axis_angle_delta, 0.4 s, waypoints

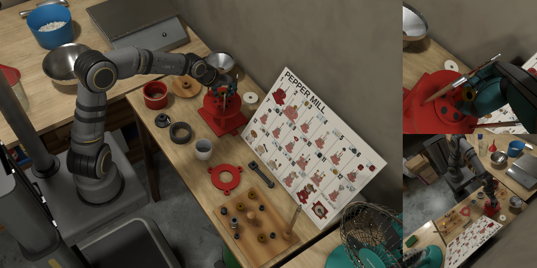R 554 57 130, 1 1 -100, 98 -22 1, 21, tips 14 21 104, 18 55 105, 3 56 105. Base. Camera -2 -683 1183, 31 49 -81, 84 -54 0

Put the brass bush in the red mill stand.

position: 0.0 0.0 -1.7; rotation: 0.19 -0.98 0.00 0.2; gripper: 0.6; thumb: 0.0 1.5 -0.4; index: 0.0 -0.9 -0.3; middle: 0.0 -0.6 -0.2
base: 0.0 0.0 0.0
